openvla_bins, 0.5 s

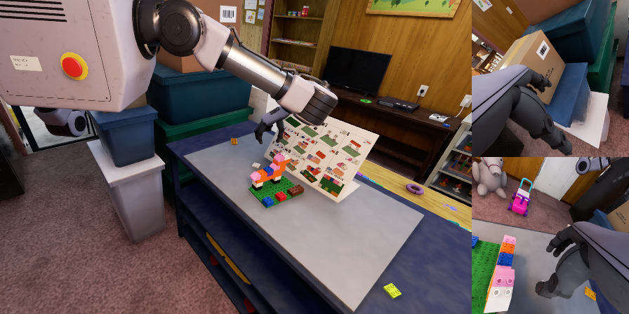R 138 -70 956, -5 85 53, -99 2 -12, 58, tips 14 10 124, 24 83 125, 5 83 125, -11 40 66, -27 38 59. L -602 -322 990, -5 84 53, -4 53 -85, 96, tips 15 12 123, 26 -105 124, 5 -106 125, -16 -106 122, -40 -102 103. Base. Camera 642, 5 -84 -53

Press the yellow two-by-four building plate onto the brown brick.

128 128 128 128 128 128 154 128 128 128 128 128 128 128 128 128 128 128 128 128 128 128 128 128 128 128 128 128 255 128 128 128 128 128 128 128 128 128 128 128 128 128 128 128 207 123 168
